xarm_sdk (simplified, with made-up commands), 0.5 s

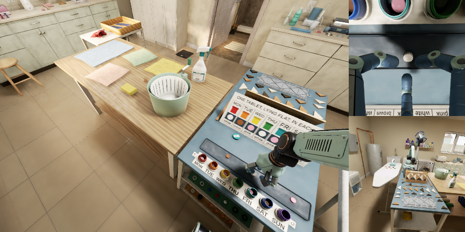R 406 69 42, -2 0 -100, 54 84 -1, 29, tips 0 -22 133, 19 11 132, -19 11 132. Base. Camera 38 256 665, 51 38 -77, 60 -80 0
arm.set_servo_cartesian([405.6, 69.1, 41.9, -179.3, -0.7, 147.2])
arm.set_gripper_position(171)
arm.move_thumb(0.0, -22.2, 132.5)
arm.move_index(19.4, 11.3, 132.4)
arm.move_middle(-19.2, 11.1, 132.5)
base.move(0.0, 0.0, 0.0)

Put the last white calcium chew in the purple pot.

arm.set_servo_cartesian([410.6, 73.5, 36.0, -179.7, -0.5, 147.2])
arm.set_gripper_position(170)
arm.move_thumb(0.0, -22.0, 132.5)
arm.move_index(19.5, 11.3, 132.3)
arm.move_middle(-19.3, 11.1, 132.4)
base.move(-0.1, 0.0, 0.0)
